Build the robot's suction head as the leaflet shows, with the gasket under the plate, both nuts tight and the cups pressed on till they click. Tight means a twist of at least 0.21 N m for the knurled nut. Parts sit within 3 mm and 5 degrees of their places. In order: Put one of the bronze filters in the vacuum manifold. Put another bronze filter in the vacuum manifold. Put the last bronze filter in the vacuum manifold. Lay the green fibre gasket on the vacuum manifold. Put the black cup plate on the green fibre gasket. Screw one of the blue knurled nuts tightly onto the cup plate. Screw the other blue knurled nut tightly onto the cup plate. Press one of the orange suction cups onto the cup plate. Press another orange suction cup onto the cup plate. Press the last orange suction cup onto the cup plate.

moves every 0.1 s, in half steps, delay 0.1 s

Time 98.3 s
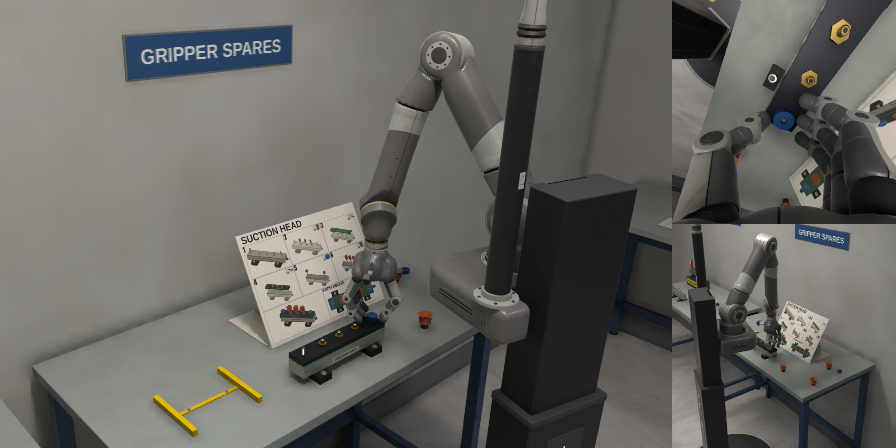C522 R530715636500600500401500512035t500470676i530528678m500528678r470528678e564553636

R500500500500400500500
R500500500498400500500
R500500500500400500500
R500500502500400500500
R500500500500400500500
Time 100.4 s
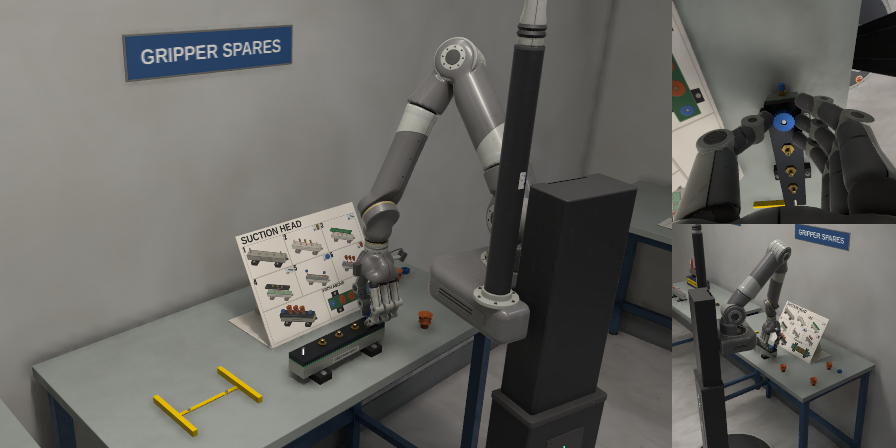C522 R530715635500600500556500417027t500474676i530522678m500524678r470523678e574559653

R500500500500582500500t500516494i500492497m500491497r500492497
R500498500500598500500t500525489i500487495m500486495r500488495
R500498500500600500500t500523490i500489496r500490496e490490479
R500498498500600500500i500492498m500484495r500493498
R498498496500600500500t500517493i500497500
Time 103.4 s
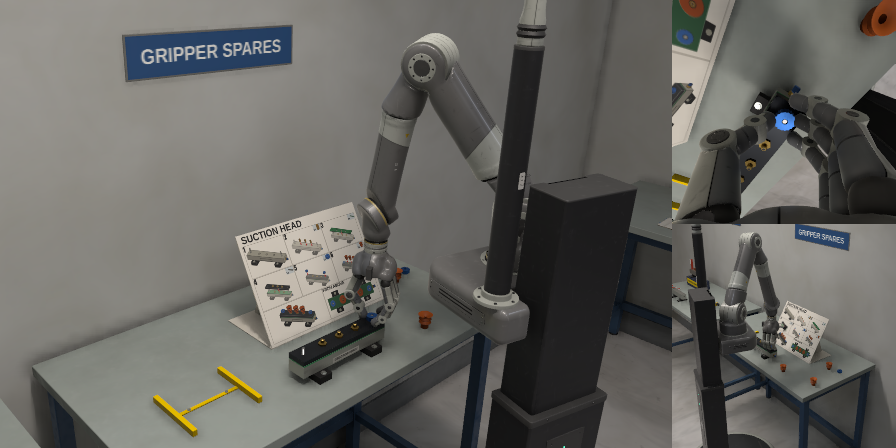C522 R530715635500600500590500456023t500477676i530515676m500524679r470516677e551553610

Rt500504498i500502501
Rt500503499m500495498r500502500
Rt500502499i500502500
R502500500i500501500
R502500500500500500500t500501500i500499500m500498500r500499500
R502500500500494500500t500499500i500499500m500501500r500499500
R502500500500458500500t500498500i500501500m500503500r500501500
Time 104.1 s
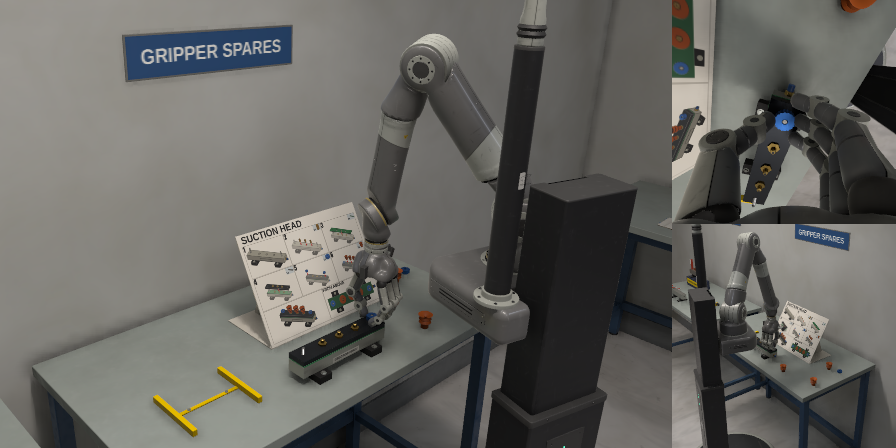C522 R530715636500600500585500448025t500476676i530517677m500524678r470518677e550553609

R502500500500418500500t500497500i500504500m500504500r500504500
R502500500498402500500t500496500i500505500m500505500r500505500
R500500498498398500500t500494500i500509501m500503500r500508501
R500500498500398500500t500494500i500508501m500501500r500507501
R500498500500400500500t500497500r500506501
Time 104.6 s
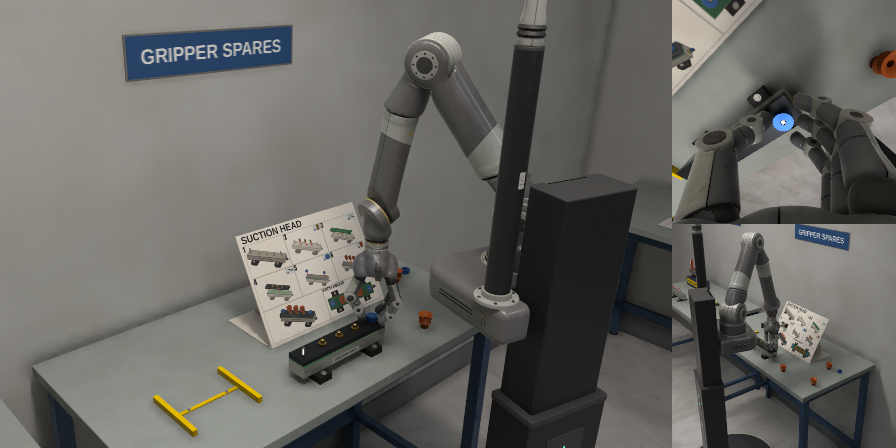C522 R530715635500600500596500527035t500470676i530523678m500529679r470523677e554552616

R500498500500400500500t500500499m500499499
R500500500500400500500
R500500500500400500500t500501500i500501500
R502500500500400500500
R502500500500400500500e516502534
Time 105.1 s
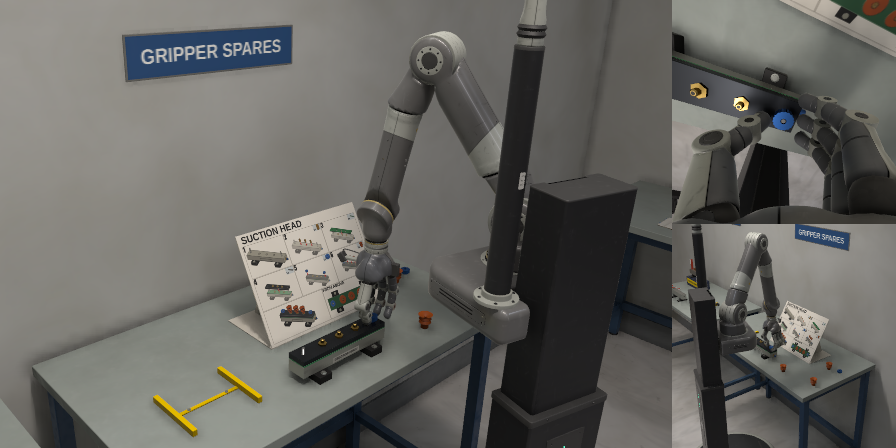C522 R530715635500600500540500592035t500469676i530527678m500528678r470528678e557552621

R500500500498400500500
R500500502498402500500
R500500500500402500500
R500500500500400500500
R500500500500400500500
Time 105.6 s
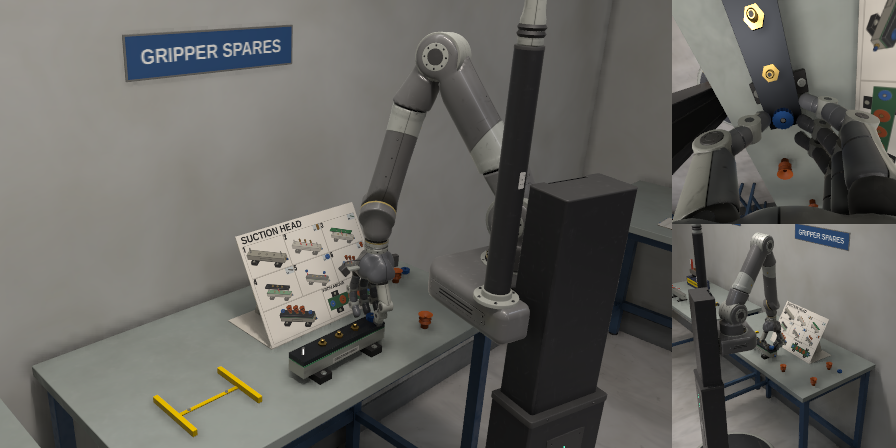C522 R530715636500600500446500584035t500469676i530528678m500528678r470528678e561552629

R500500500500400500500
R502500500500400500500
R500500500500400500500
R500500500500400500500
R500500500500400500500
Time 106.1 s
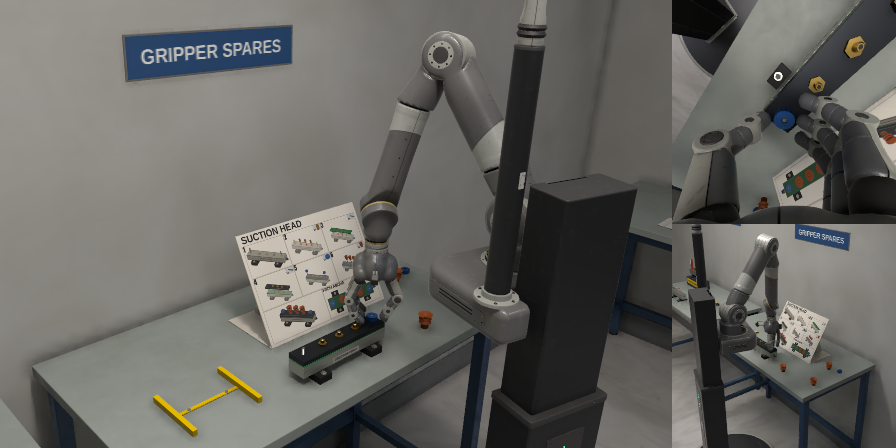C522 R530715636500600500400500492035t500469676i530528678m500528678r470528678e566553638

R500500500500400500500
R502500500500402498500
R502500500500400498500
R500500500500400500500
R500500500500400500500
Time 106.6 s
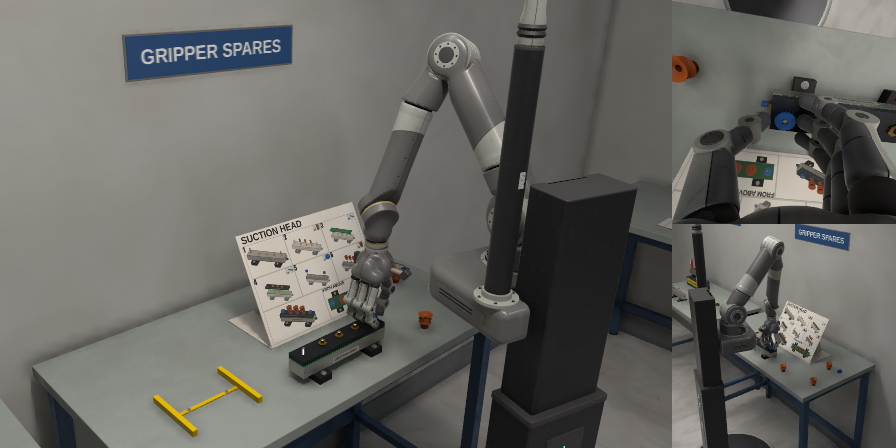C522 R531715636500600500442501418035t500469676i530528678m500528678r470528678e569555644

R500500500500400500500
R500500500498400500500
R500500500500400500500
R500500500500406500500
R500500498500442500500
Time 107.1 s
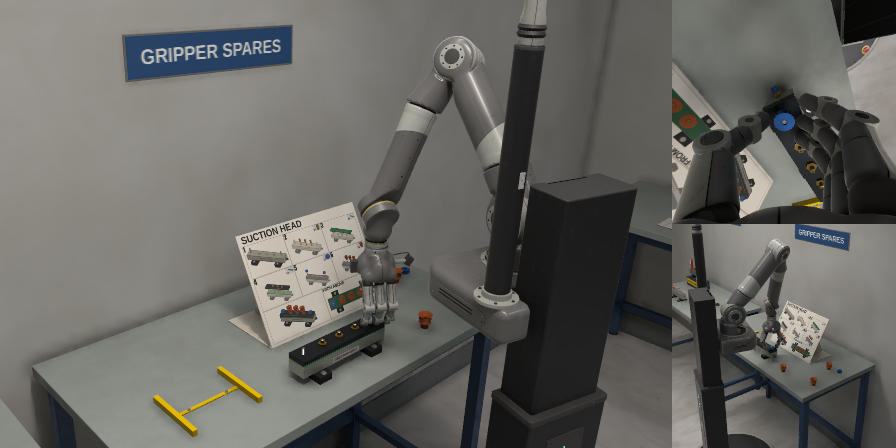C522 R531715636500600500544500410035t500469676i530528678m500528678r470528678e574559652

hold
R500500500500498500500
hold
hold
R500500500500502500500t500505500i500496500m500497500r500496500
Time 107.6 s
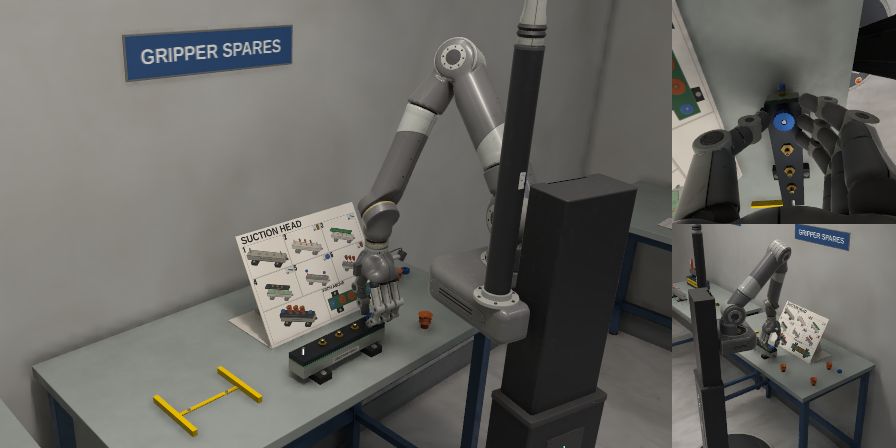C522 R530715636500600500558500419035t500469676i530528678m500528678r470528678e575559653

Rt500513500i500488500m500489500r500488500
R500500500500504500500
R500500500500510500500t500503499i500499500m500499500r500499500
R500500500500544500500t500511495i500498498m500495498r500498498e486490478
R500500500500582500500t500522489i500493496m500488495r500494496
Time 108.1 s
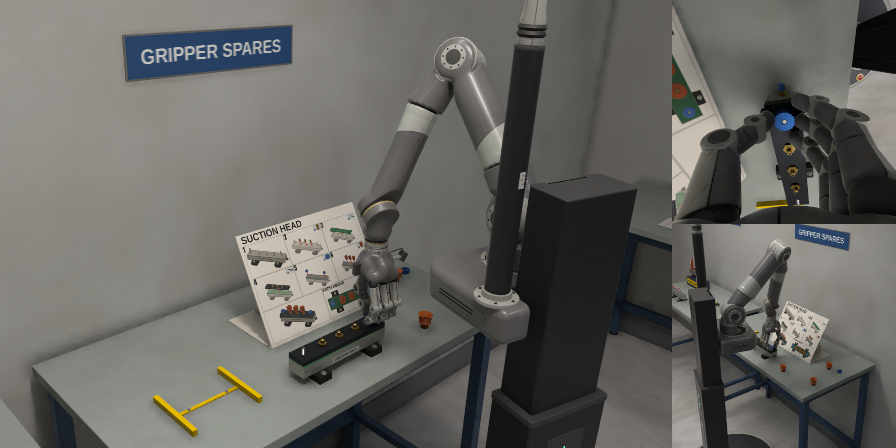C522 R530715636500600500551500414026t500476677i530519678m500524679r470519678e574559652

R500500498500600500500t500527486i500488495m500485494r500488495
R502498498500606500500t500525488m500484494r500491496
R500498496500606500500t500526488i500492497m500480493r500492497
R499498494500604500500t500524489i500496499m500478493r500496499
R497496494500604500500r500497500
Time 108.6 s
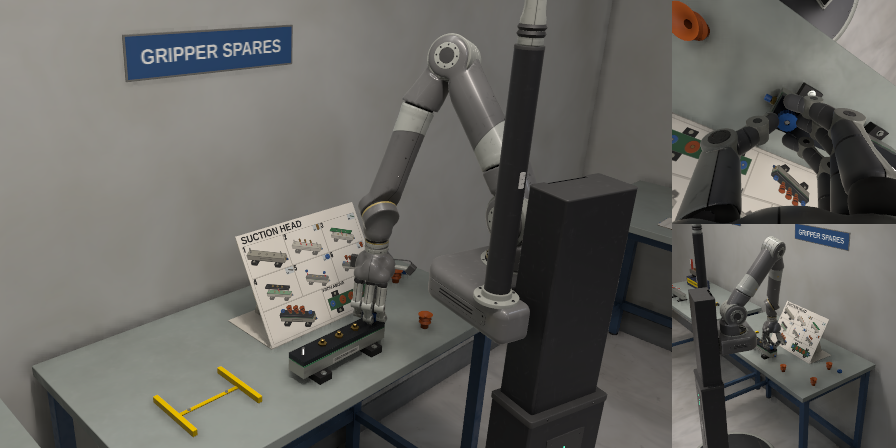C522 R531715636500600500457500410021t500481674i530507673m500526678r470508673e569556645

R494496495502606500500
R494498495502606500500
R492498497500604500500i500498500m500476492r500499500
R492498499500604500500t500524489
R492498501502606500500r500499500
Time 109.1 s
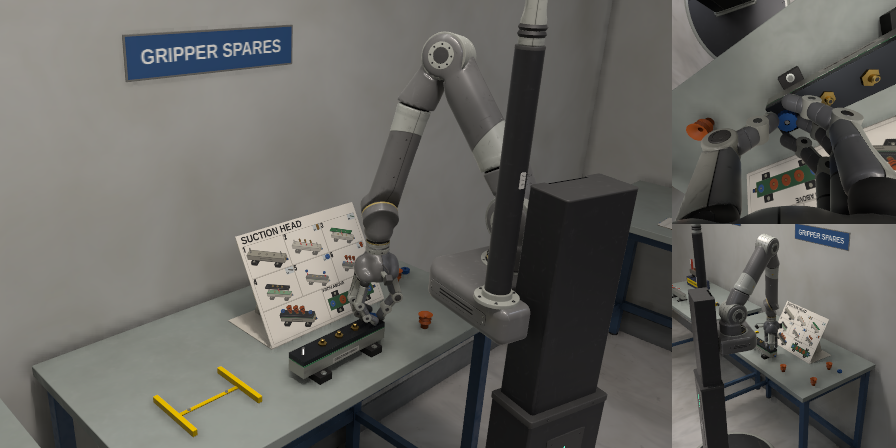C522 R531715635500600499401500489021t500481674i530505673m500526678r470506673e565553636

R492498503502606500500
R493498505500606500500
R495498508500606500500
R495498508502606500500
R497498508502606500500
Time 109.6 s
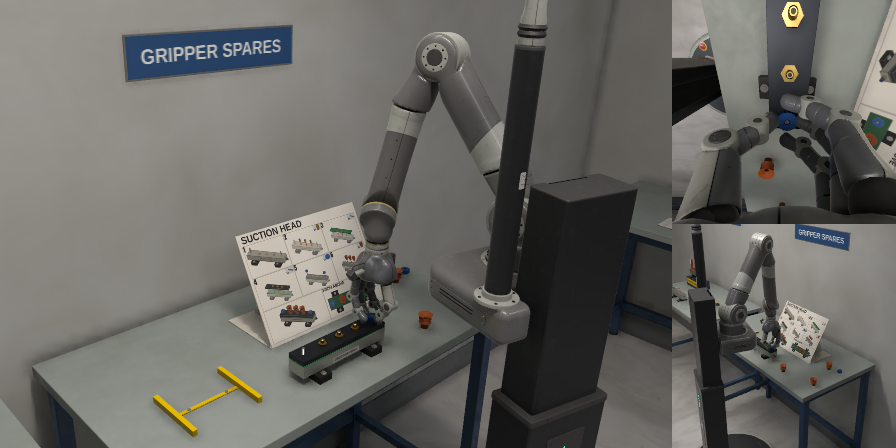C522 R531715634500600500439500579021t500481674i530504673m500526678r470505673e560552628

R499498510500606500500
R499498510500606500500
R501498510500608500500
R503498510500606500500
R505498509500606500500
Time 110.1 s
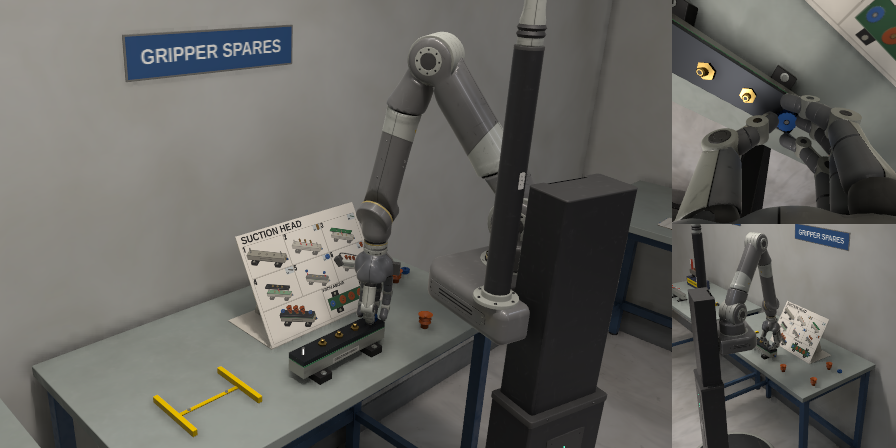C522 R530715634500600500545500589021t500481675i530504673m500525678r470505673e555552619

R507498509500606500500
R507498507500608500500
R507498507500608500500
R510498505500602498500e491502475
R510498503500566498500e496500483
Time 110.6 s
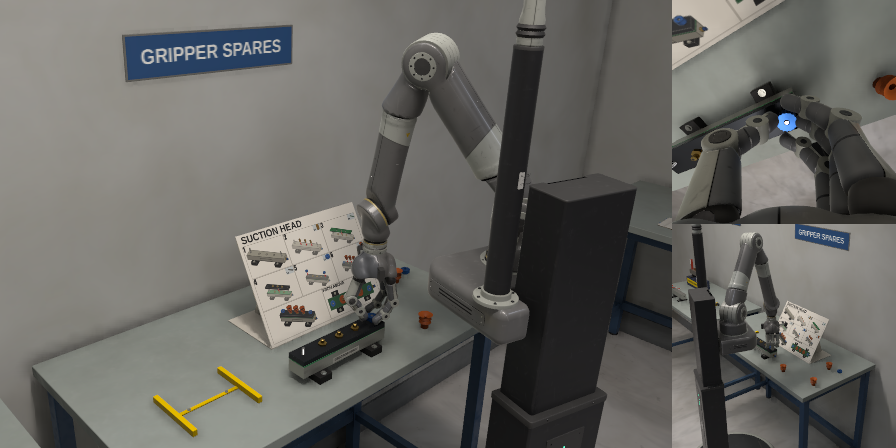C522 R529715635500600500600500509022t500481675i530504673m500525678r470505673e552552612

R510498501500526500500m500476491e497500492
Rt500524489e498500498
hold
hold
R510500501498530498500
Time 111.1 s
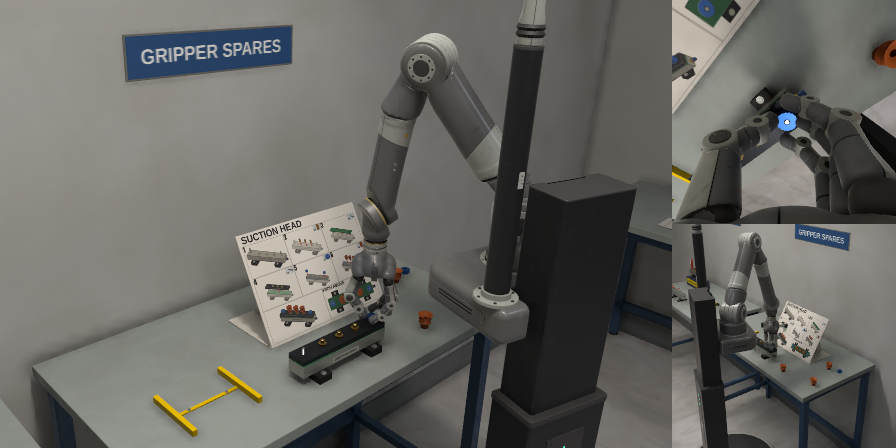C522 R529715635499600500600501498022t500481675i530504673m500526679r470505673e551552611

R510500501498560498500
R510500499500570500500
R510500499500566500500
R508500499500542500500
Rt500524489i500499500m500473490r500499500
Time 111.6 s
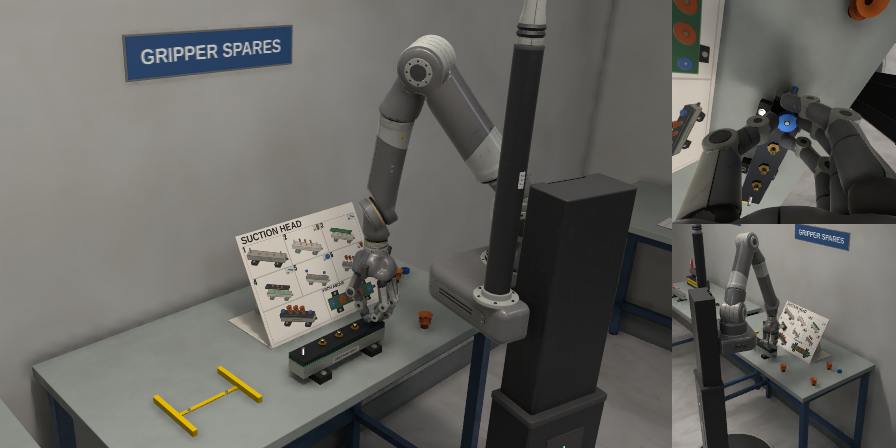C522 R530715637499600501587501450021t500482674i530504673m500526679r470505673e549553606

R505500490498502498500
hold
R503502490t500522491m500472490
Rt500516494m500479493
Rt500505498m500492498
R505502489498498500500t500499500i500501500m500501500r500501500
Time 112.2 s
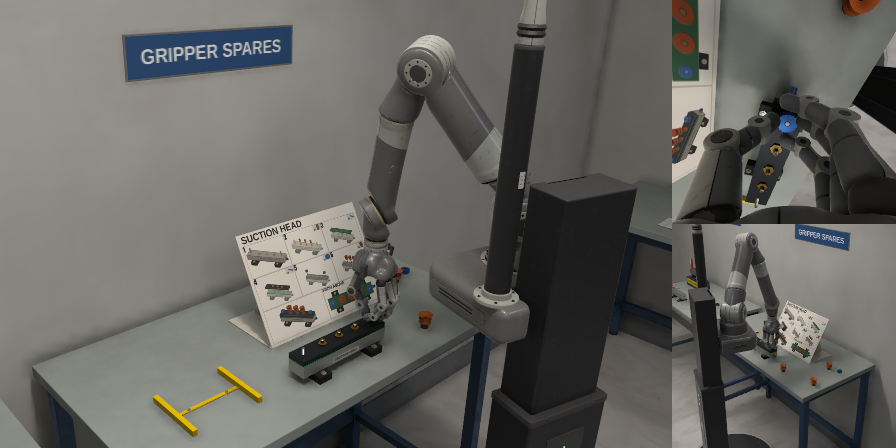C522 R530715637499600501585501448021t500482675i530503673m500527679r470504673e549553605

R505502490498496500500t500498499i500503500m500502499r500503500
R503502490498496498500t500498499i500504500m500503499r500504500
Rt500498500i500505501m500504500r500505501
R502502496t500488501i500520504m500510500r500519504
Rt500486501i500521505m500506500r500521505
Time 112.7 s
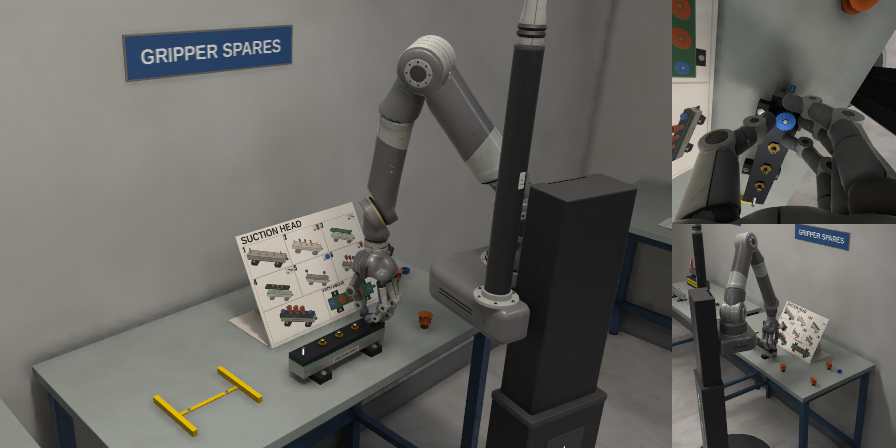C522 R530715636500600501586500449030t500477675i530508673m500530679r470508673e549553605

Rt500485501i500519504m500502500r500519504
Rt500494500i500511502m500497499r500511502
R502494502500496500500t500497500i500509501m500499500r500508501
R509468513500488500500t500497500i500509500m500503499r500509500
R519448530500478500500m500504500r500507500
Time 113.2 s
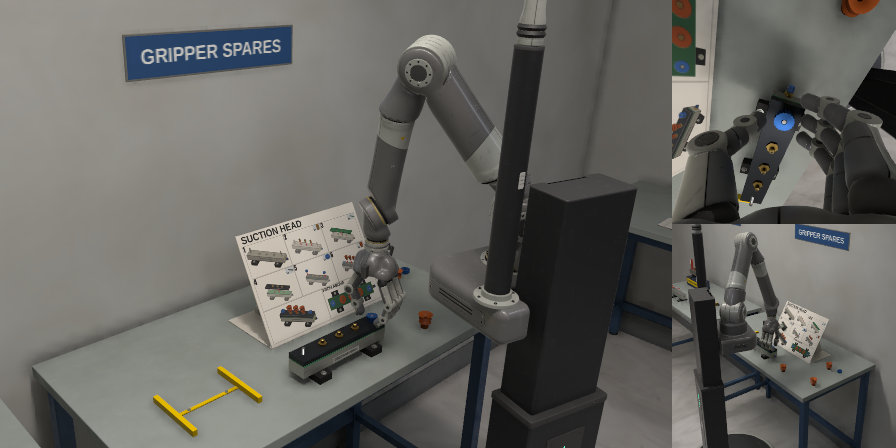C522 R531714636500600500588500452047t500464676i530531678m500534678r470531678e549553605

R534460554498458500500t500497500i500505500
R548480574498442498500r500502500
R551494584500438498500
R549500582500436498500
R550504580500436498500
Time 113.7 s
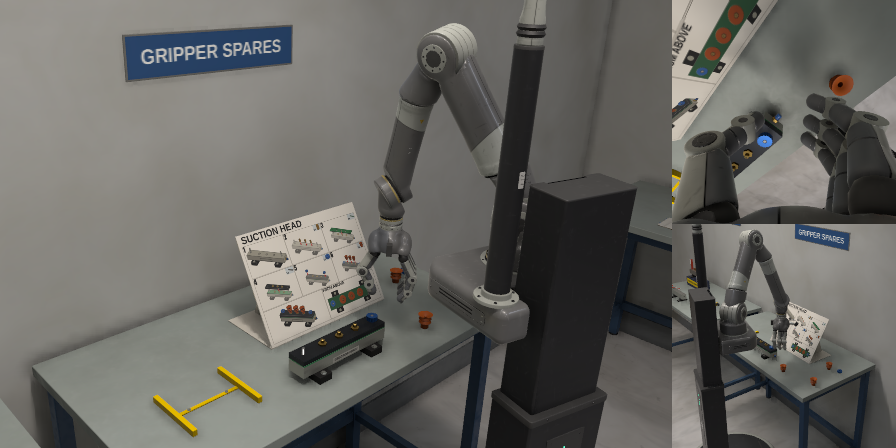C522 R542706654500600500600500497053t500461676i530537678m500537678r470537678e560548614

R547508582500436498500
R543508583502436498500
R541506583502438498500
R537506585502438498500
R533508586500438500500
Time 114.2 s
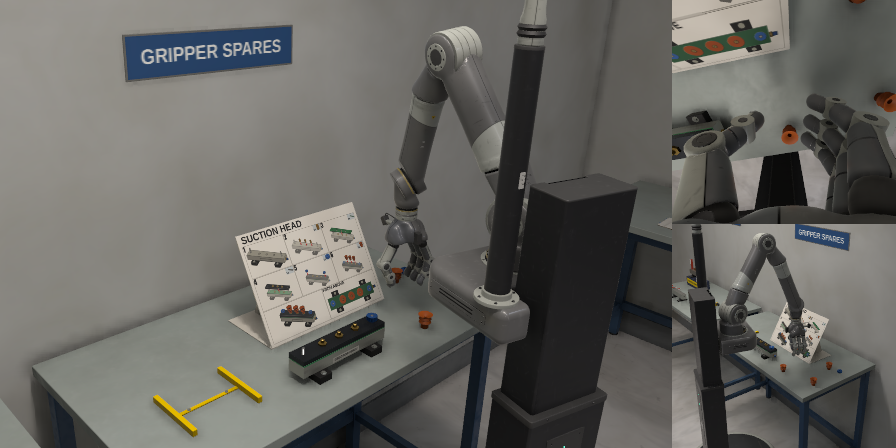C522 R555708679502600501579498561053t500461676i530537678m500537678r470537678e568551635

R529508588500438500500
R524506589502436500500e538520560
R518506591502436500500e538524558
R514508592502438500500e534528556
R510508594502438500500e532530554
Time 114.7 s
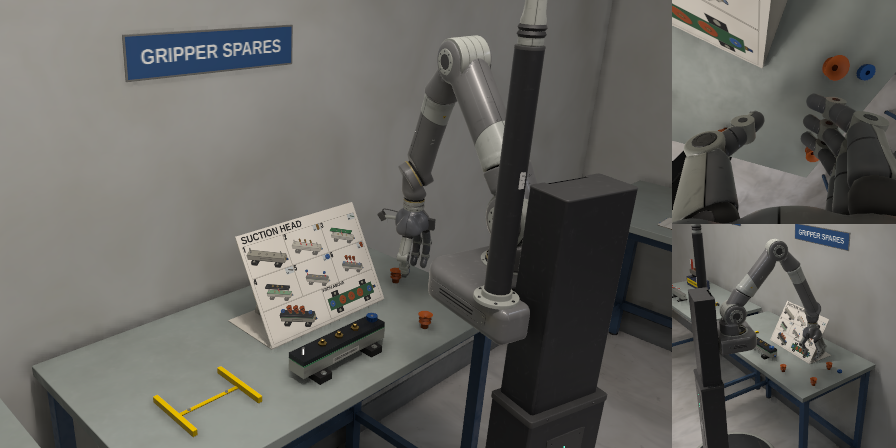C522 R561710702501600502535497594053t500461676i530537678m500537678r470537678e576556649

R506506593502438500500e532532554
R504508593502438500500e534536554
R504512595504436500500
R504516595504436500500
R504520589502442502500
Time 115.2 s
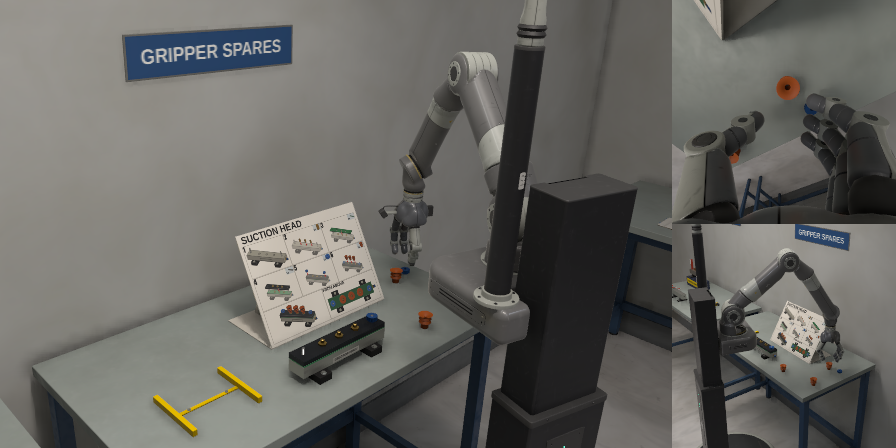C522 R562713728499600504474496597053t500461676i530537678m500537678r470537678e585567665

R502534571502454502500
R501542546502470500500
R500526520502486500500
R500506504
hold
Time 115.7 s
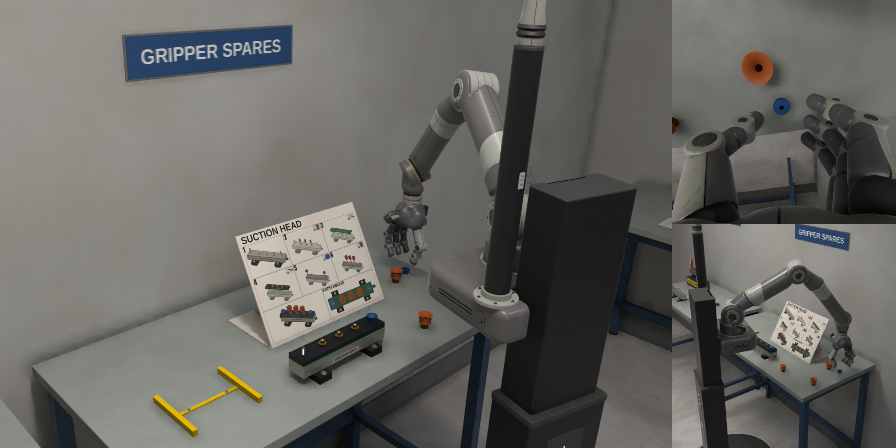C522 R563720743498600504446496584053t500461676i530537678m500537678r470537678e590580677

hold
hold
hold
hold
R500526498t500505500i500495500m500495500r500495500
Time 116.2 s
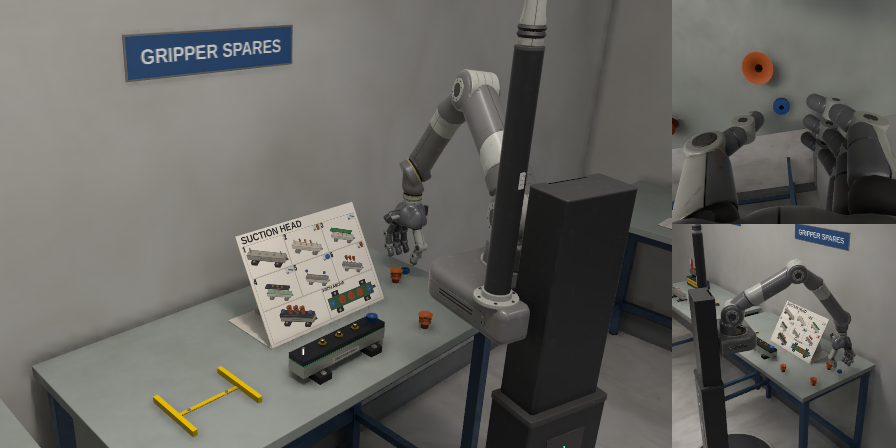C522 R563720742497600504446495584053t500461676i530537678m500537678r470537678e590579676

R500550498t500512500i500488500m500488500r500488500
R500554498m500488500
R500542500t500512500i500488500m500489500r500488500
R500522500502500502500t500504499i500498499m500498499r500498499
Rt500513496i500494498m500493498r500494498
